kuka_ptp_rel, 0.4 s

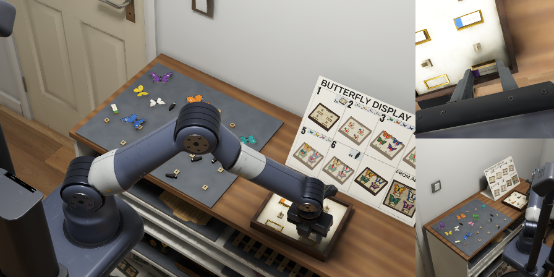R joints 62 55 65 12 52 -72, 372 -505 56, 22 -6 -97, 5 -100 7, 43. Torso joints 527. Base. Camera -619 -777 1443, 59 37 -72, 55 -83 3

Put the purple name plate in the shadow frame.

PTP_REL {A1 0.05, A2 0.72, A3 0.58, A4 0.23, A5 -1.27, A6 -0.41}
GRIP(37.4)
